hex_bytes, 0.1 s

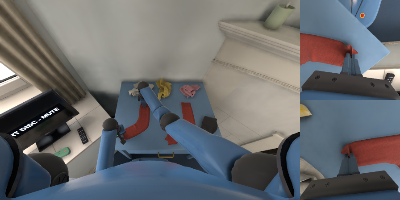R -46 791 477, -1 100 -5, 0 -5 -100, 4. L -203 790 225, 4 100 3, -88 5 -48, 3. Base. Head 0 56. Camera 980, 0 83 56, 100 0 0

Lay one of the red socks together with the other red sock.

800800800800800800F23800800800800800800EFA800800800800800
